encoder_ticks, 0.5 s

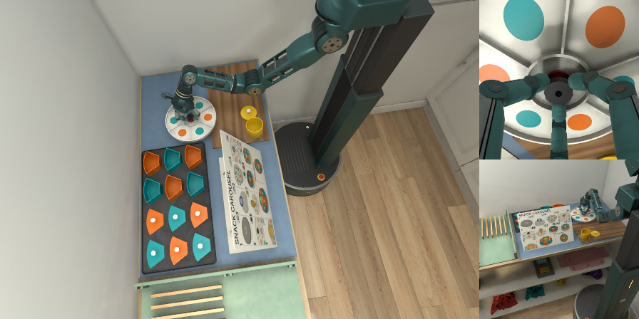R joints 6 41 73 23 -81 146, 643 -16 55, 0 0 -100, -86 -52 0, 29, tips 0 -21 152, 18 10 152, -23 13 153. Torso joints 669. Base. Camera 434 668 1117, 1 -37 -93, -99 14 -6
2115,2519,2879,2309,1123,3711,29,0,-21,152,18,10,152,-23,13,153,669,0,0,2048

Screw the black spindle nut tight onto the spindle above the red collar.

2130,2533,2845,2396,1075,3565,10,0,6,137,-15,-9,128,11,-7,130,669,0,0,2048
